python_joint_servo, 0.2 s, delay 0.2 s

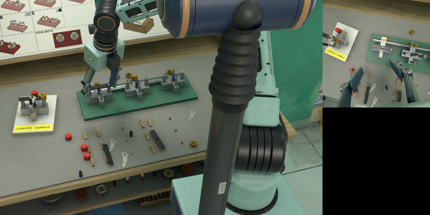R joints 17 44 70 105 -55 56 43, 480 282 128, 19 11 -98, 50 -86 0, 88. Torso joints 299. Camera -565 379 979, 72 -20 -66, -24 -97 2
arm.servo_j([0.300, 0.770, 1.220, 1.827, -0.965, 0.982, 0.756])
arm.gripper.move(0.088)
torso.move(0.299)

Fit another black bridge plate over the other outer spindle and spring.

arm.servo_j([0.282, 0.869, 1.307, 1.857, -0.938, 1.144, 0.385])
torso.move(0.300)
